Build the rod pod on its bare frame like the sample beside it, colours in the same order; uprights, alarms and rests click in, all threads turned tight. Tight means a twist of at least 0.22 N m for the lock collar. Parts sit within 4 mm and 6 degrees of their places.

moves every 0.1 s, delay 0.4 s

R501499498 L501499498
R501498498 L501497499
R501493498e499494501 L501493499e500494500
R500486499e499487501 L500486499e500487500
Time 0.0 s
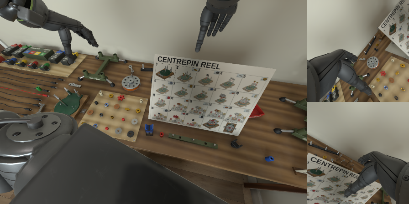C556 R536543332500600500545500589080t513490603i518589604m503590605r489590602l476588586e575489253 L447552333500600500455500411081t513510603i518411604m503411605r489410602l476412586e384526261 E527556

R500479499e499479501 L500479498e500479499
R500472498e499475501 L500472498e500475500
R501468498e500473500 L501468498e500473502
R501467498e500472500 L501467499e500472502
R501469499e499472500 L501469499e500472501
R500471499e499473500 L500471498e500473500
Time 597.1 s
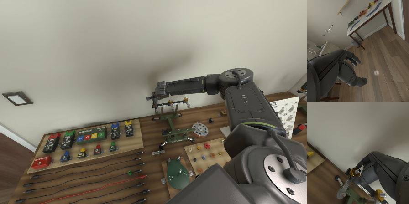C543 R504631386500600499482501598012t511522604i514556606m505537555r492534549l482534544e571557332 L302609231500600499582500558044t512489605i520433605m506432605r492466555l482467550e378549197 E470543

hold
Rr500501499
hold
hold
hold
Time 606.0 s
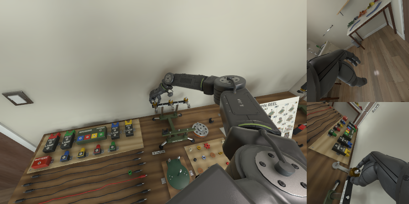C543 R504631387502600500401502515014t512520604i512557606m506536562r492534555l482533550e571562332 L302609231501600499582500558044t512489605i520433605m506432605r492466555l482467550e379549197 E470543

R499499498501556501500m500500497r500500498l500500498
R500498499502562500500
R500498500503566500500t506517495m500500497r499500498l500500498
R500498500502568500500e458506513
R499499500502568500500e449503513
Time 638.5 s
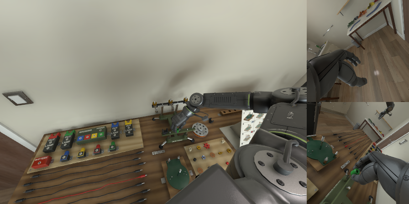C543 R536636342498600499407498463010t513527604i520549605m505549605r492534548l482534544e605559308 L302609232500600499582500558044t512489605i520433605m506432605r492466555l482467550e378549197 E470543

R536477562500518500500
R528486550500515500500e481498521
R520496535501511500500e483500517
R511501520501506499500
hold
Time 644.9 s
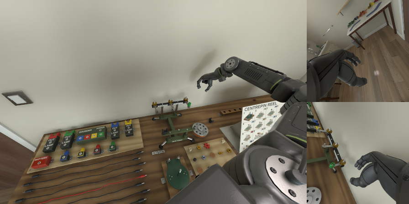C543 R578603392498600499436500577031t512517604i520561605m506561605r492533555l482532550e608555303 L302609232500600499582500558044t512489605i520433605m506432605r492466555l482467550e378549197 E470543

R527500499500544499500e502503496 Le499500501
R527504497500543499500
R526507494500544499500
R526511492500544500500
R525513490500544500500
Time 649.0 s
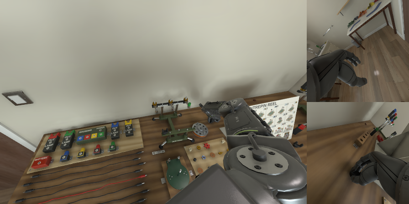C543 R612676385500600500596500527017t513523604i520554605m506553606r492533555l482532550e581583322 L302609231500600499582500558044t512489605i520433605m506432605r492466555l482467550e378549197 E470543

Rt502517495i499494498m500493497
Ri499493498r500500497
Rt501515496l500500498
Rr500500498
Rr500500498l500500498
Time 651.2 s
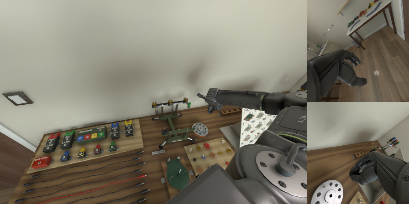C543 R592636375500600500576500565013t513525604i520552605m506551605r491536547l482535542e608558303 L302609232500600499582500558044t512489605i520433605m506432605r492466555l482467550e378549197 E470543

R434501462498458502500e500502499
R435502463499459502500e498503502
R436502464499460502500
R445506469499465502500
R458510477499473502500
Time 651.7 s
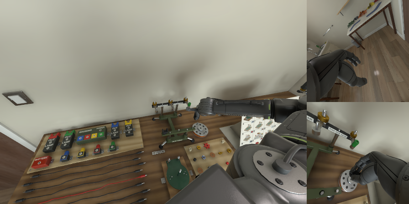C543 R564635360501600498528502596013t513525604i520552605m506551605r491536547l482535542e612556298 L302609232500600499582500558044t512489605i520433605m506432605r492466555l482467550e378549197 E470543

R475512485499483501500
R488509492499491501500
R496504496
hold
hold
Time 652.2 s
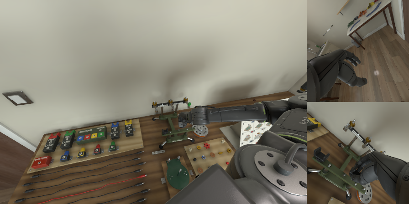C543 R542637348500600497479503598013t513525604i520552605m506551605r491536547l482535542e610558301 L302609232500600499582500558044t512489605i520433605m506432605r492466555l482467550e378549197 E470543

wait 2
R501501500499500501500
R501503500
R502504500498500501500
R502505500498500501500
R502505500
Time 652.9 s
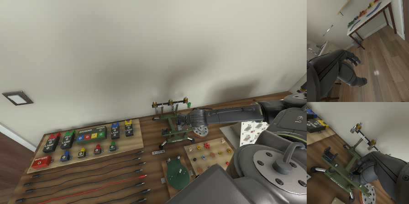C543 R539639347500600497474503597013t513525604i520552605m506551605r491536547l482535542e609558303 L302609232500600499582500558044t512489605i520433605m506432605r492466555l482467550e378549197 E470543

R501505499
R501506499
R501506499
R501506499
R501506499
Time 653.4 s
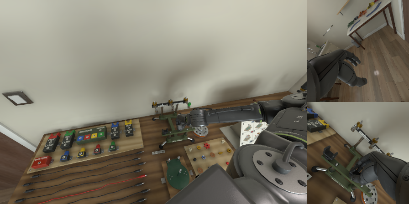C543 R540641347498600494474505597013t513525604i520552605m506551605r491536547l482535542e609558303 L302609232500600499582500558044t512489605i520433605m506432605r492466555l482467550e378549197 E470543

R500506499
R500506499
hold
R501502499
R501500499
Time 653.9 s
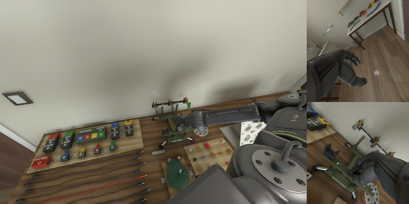C543 R540643347498600494474505597013t513525604i520552605m506551605r491536547l482535542e608559304 L302609232500600499582500558044t512489605i520433605m506432605r492466555l482467550e378549197 E470543

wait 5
R501500500t500511496i499494498m500495498
R501500500500499500500t500504499i500498499m500498499
Rt500499500i500501500m500501500
R501499499500500500500t500499500i500502500
R501493499t500499500i500502500m500502500
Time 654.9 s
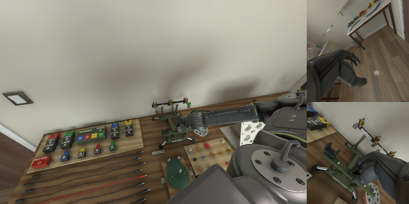C543 R540644347498600494474505597013t512525604i520551605m506551605r491536547l482535542e607559305 L302609232500600499582500558044t512489605i520433605m506432605r492466555l482467550e378549197 E470543

R501486500t500498500i500503500m500503500
R501477501t500495500i500506500m500507500r500499501l500499501
R501473501t500494500i500508500m500508500r500498503l501498502
R501478500r500499505l500499503
Rm499503500l501498504
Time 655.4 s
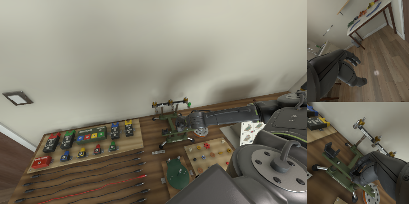C543 R540644347498600494474505596017t512523604i520553605m506553606r491536547l482535542e608559305 L302609232500600499582500558044t512489605i520433605m506432605r492466555l482467550e378549197 E470543

Rr500500502l500499505
Rr500500502
hold
Rr500500502l500500501
Rr500500502
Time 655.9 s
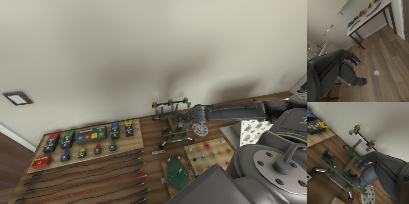C543 R540636347498600494474505596032t512517604i520562605m506561606r492534551l482534546e610558301 L302609232500600499582500558044t512489605i520433605m506432605r492466555l482467550e378549197 E470543

hold
R502500500
Rr500500501
hold
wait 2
R503489512500497500500
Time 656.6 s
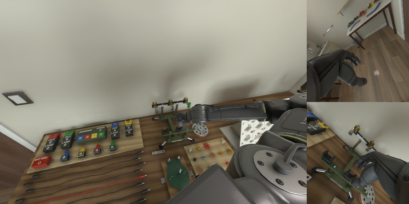C543 R540635347498600494474505596032t512517604i520562605m505562606r492534555l482533550e610557301 L302609232500600499582500558044t512489605i520433605m506432605r492466555l482467550e378549197 E470543

R506480524500493501500
R509472534500490501500
R510471535501490501500
R507478526501492501500
hold
hold
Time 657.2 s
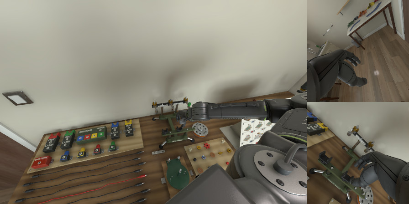C543 R541633350499600494471506596032t512517604i520562605m505562606r492534555l482533550e611557300 L302609232500600499582500558044t512489605i520433605m506432605r492466555l482467550e378549197 E470543

R501498500
hold
hold
B498498498
B490490494
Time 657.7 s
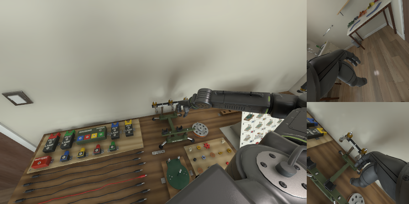C543 R543625360498600494462505592032t512517604i520562605m505562606r492534555l482533550e611556299 L302609232500600499582500558044t512489605i520433605m506432605r492466555l482467550e378549197 E470543

B480480487
B469470481
B461463475
B456458472
B455457471
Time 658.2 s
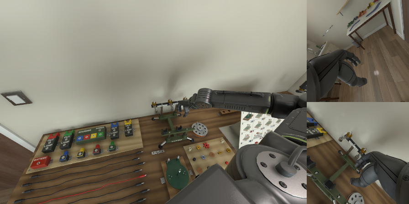C543 R543625360499600494462505592032t512517604i520562605m505562606r492534555l482533550e613556299 L302610231501600499582500558044t512489605i520433605m506432605r492466555l482467550e380549197 E470543

B457459473
B462464476
B469470480
B479479486
B490490493
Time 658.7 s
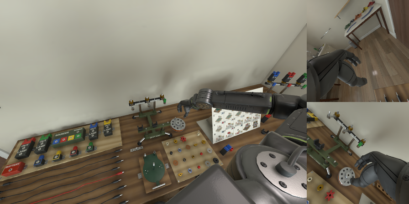C543 R543625360498600494462504592032t512517604i520562605m505562606r492534555l482533550e610556299 L301608231500600499582500558044t512489605i520433605m506432605r492466555l482467550e377549197 E470543

B494493496
B490487492
B481474486
B472463479
B465455475
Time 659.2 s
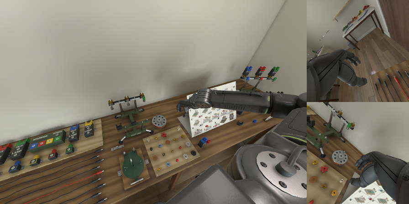C543 R542625360497600494462504592032t512517604i520562605m505562606r492534555l482533550e608556300 L301608232500600499582501558044t512489605i520433605m506432605r492466555l482467550e375549198 E470543

B461451472
B461451472
R495499500 B463454474
B469460478
B476469482
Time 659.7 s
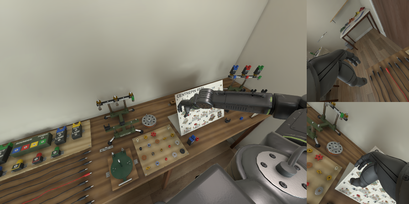C543 R545625360498600494462505592032t512517604i520562605m505562606r492534555l482533550e614556298 L303609232501600499582500557044t512489605i520433605m506432605r492466555l482467550e380549195 E470543

B485480488
hold
hold
hold
hold
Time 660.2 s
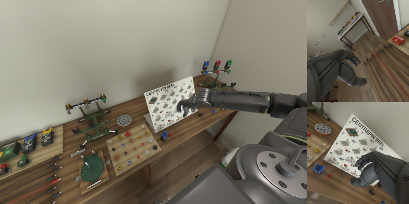C543 R542625360498600494462505592032t512517604i520562605m505562606r492534555l482533550e610556300 L301608232500600499582501558044t512489605i520433605m506432605r492466555l482467550e377549198 E470543

hold
hold
hold
hold
hold
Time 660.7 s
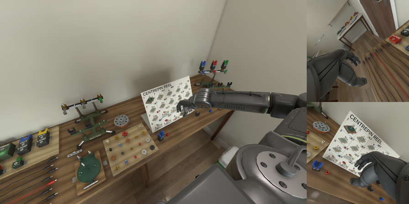C543 R543625360498600494462505592032t512517604i520562605m505562606r492534555l482533550e612556299 L302610232501600499582500558044t512489605i520433605m506432605r492466555l482467550e379549197 E470543

hold
hold
hold
hold
R501502499 L501502499
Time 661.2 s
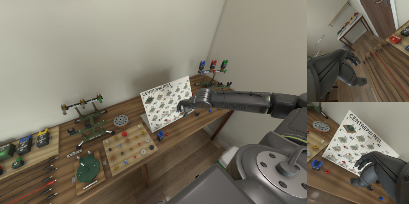C543 R543625360498600494462505592032t512517604i520562605m505562606r492534555l482533550e611556299 L301609232500600499582500558044t512489605i520433605m506432605r492466555l482467550e378549197 E470543

R500509500e499509501 L501509499e500509502
R500519500e499519501 L501519500e500519502
R501528499e499528501 L501527500e500528501
R501532499e499531501 L501531500e500531502
R501533499e499531501 L501532499e500531502
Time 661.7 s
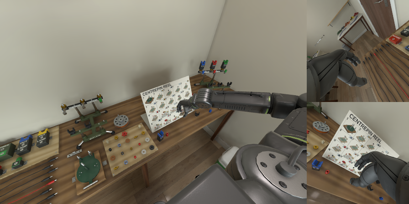C543 R543625360498600494462505592032t512517604i520562605m505562606r492534555l482533550e611556299 L301609232500600499582500558044t512489605i520433605m506432605r492466555l482467550e378549197 E470543

R501529499e500530501 L501529499e500530501
R501522499e500527499 L501522499e500526500
R501512499
hold
hold
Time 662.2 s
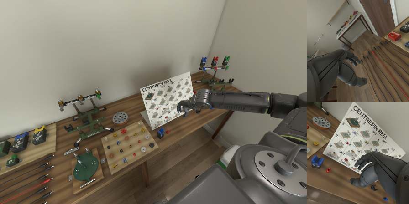C543 R543626360498600494462505592032t512517604i520562605m505562606r492534555l482533550e611556300 L302610232500600499582500558044t512489605i520433605m506432605r492466555l482467550e378549197 E470543

hold
hold
R502501501500501500500
R511505509500505500500
R524510520501510499500
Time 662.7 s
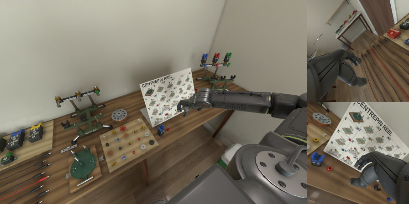C543 R543625360498600494462505592032t512517604i520562605m505562606r492534555l482533550e611556299 L302609232500600499582500558044t512489605i520433605m506432605r492466555l482467550e378549197 E470543

R538516532501517499500
R549520542502522498500
R555523547502525498500
R558525550502526498500
R558525551502526498500
R558525551502526498500
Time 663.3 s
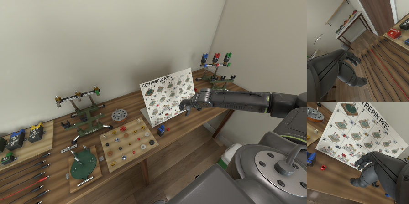C543 R549628365498600495471504595032t512517604i520562605m505562606r492534555l482533550e611556300 L302609232500600499582500558044t512489605i520433605m506432605r492466555l482467550e378549197 E470543

R558525550503526498500
R556526548503526498500e472512530
R547526541503522498500
R536524532503516499500
R521517519502510499500
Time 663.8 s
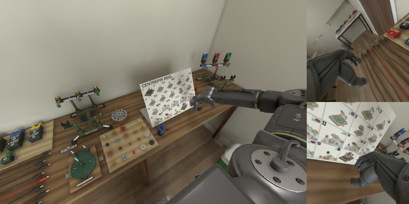C543 R571638386499600497506503600032t512517604i520562605m505562606r492534555l482533550e606559307 L302609232500600499582500558044t512489605i520433605m506432605r492466555l482467550e378549197 E470543

R511509508
hold
hold
hold
hold
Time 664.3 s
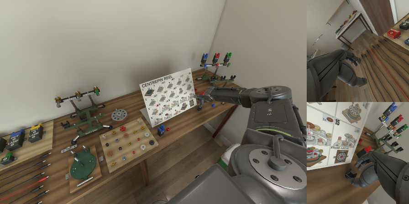C543 R589649401499600499533501594032t512517604i520562605m505562606r492534555l482533550e595564317 L302609231500600499582500558044t512489605i520433605m506432605r492466555l482467550e378549197 E470543

R500512500
R500524500
R500529499
R500526499
R501516499
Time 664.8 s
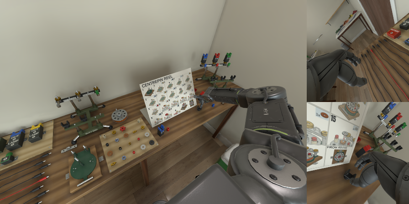C543 R590649402500600500535500594032t512517604i520562605m505562606r492534555l482533550e594565318 L302609232500600499582500558044t512489605i520433605m506432605r492466555l482467550e378549197 E470543

hold
hold
hold
Rt501503500i500497500m500497500
Rt501505500i500495500m500494500
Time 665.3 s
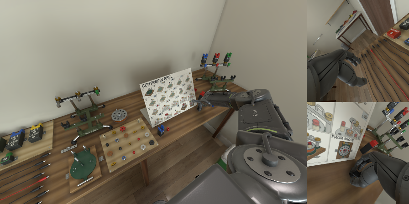C543 R590659402500600500535500594032t512517604i520562605m505562606r492534555l482533550e590570320 L302609231500600499582500558044t512489605i520433605m506432605r492466555l482467550e378549197 E470543

hold
Rt500504500i500495500m500494500
Rt500504500i500495500m500494500
Rt500504500i500495500m500494500
Rt500504500i500495500m500494500
Rt500499500i500495500m500499499
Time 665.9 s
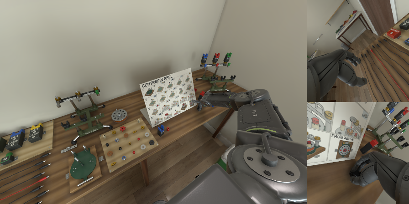C543 R590659403500600500535500594023t513521604i520557605m505556606r492534555l482533550e589571321 L302609231500600499582500558044t512489605i520433605m506432605r492466555l482467550e378549197 E470543

Rt500504499i499499499m500497498
R500500499t501511497i499497498m500495497r500500498l501500499
Rt501517495i499496498m500493497l501500498
Rt501517495i499494498r500500497
Rt501515495l501500498
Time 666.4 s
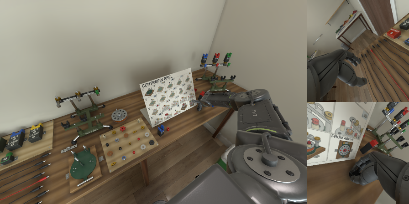C543 R590659403500600500535500594016t513522605i521551606m505551606r492534555l482533550e590570321 L302609232500600499582500558044t512489605i520433605m506432605r492466555l482467550e378549197 E470543

Rm499493497r500500498l501500498
Rr500500498
Rt501514496r500500498l500500498
hold
Rr500500498l500500498
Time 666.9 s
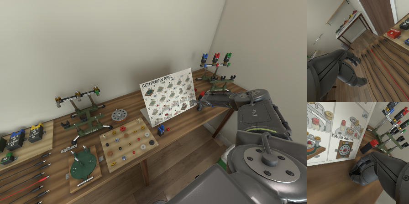C543 R590659403500600500535500594013t513525604i520552605m505550605r492534552l483533547e589570321 L302609232500600499582500558044t512489605i520433605m506432605r492466555l482467550e378549197 E470543

hold
R497495496500499500500
R491488492500498500500r500501498l500501499
R478480483500495500500
R462474472500493500500
R449471462500490500500
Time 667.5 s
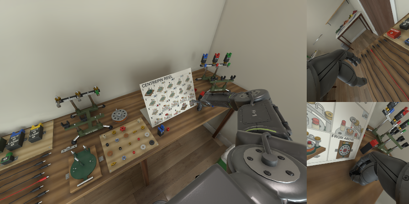C543 R590659403500600500535500594013t513525604i520552605m505550605r492534549l482533544e589571321 L302609232500600499582500558044t512489605i520433605m506432605r492466555l482467550e378549197 E470543

R440469456500489500500
R437469454500488500500
R435470453499488500500
R435471453499487501500
R434471454499488501500
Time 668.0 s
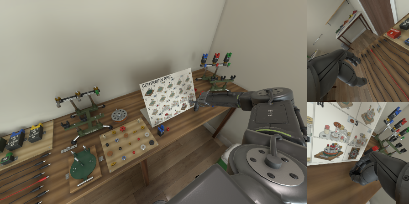C543 R577651393501600500527500596013t513525604i520552605m505550605r492535548l482534543e597565316 L302609231500600499582500558044t512489605i520433605m506432605r492466555l482467550e378549197 E470543

R433471455499487501500
R431472457499487501500t500514495r499501499l500501500e489497513
R429474461498487500500
R427476465498487500500
R425478470498487500500
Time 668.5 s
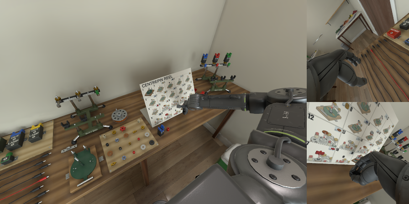C543 R551639375501600500511500599013t513525604i520552605m505550605r492535548l482534543e603561310 L302609232500600499582500558044t512489605i520433605m506432605r492466555l482467550e378549197 E470543

R423480474499487501500
R421482479499487501500e446501537
R419484484499486501500
R418486489499486501500
R418488493499487501500e429496529
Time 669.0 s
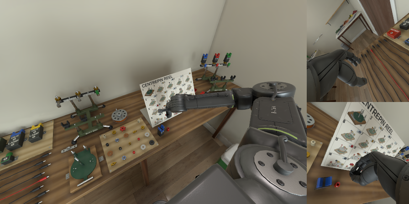C543 R521629360501600499492501600013t513525604i520552605m505550605r491535547l482535543e595561318 L302609232500600499582500558044t512489605i520433605m506432605r492466555l482467550e378549197 E470543

R417491498500487501500e425491524
R418492503500487501500
R418493507500487501500
R418495509500488501500
R418496510500488501500e426504498
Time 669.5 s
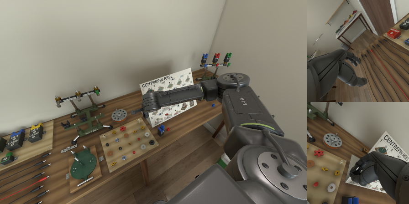C543 R487623355501600497474503596013t513525604i520552605m505550605r491535547l482535543e571561332 L302609232500600499582500558044t512489605i520433605m506432605r492466555l482467550e378548197 E470543

R418496511500488501500e426507492 Le500502502
R419497511500488502500
R421499511500488502500
R432502509501490502500
R450507507501493502500
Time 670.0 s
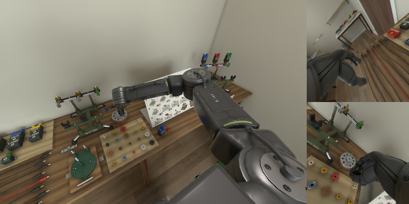C543 R453621358501600497457503590013t513525604i520552605m505550605r491535547l482535543e541560337 L302609231500600499582500558044t512489605i520433605m506432605r492466555l482467550e379549197 E470543

R471510505501496501500
R488507503
R498503502501499501500
hold
R502500500
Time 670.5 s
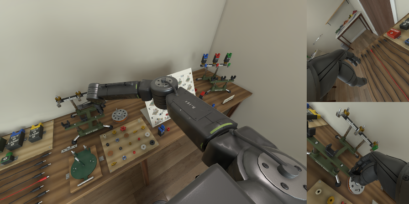C543 R425622361501600496445504583013t513525604i520552605m505550605r491535547l482535543e513563329 L302609231501600499582500558044t512489605i520433605m506432605r492466555l482467550e379549196 E470543

hold
R502500500
R502501501
R502502502499501500500
R502502503
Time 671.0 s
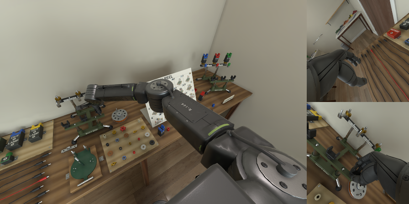C543 R422623362500600497443503582013t513525604i520552605m505550605r491535547l482535543e509565327 L302609231500600499582500558044t512489605i520433605m506432605r492466555l482467550e379549196 E470543

R503503503498501500500
R503504502
R502505501
R502506500
R502506500
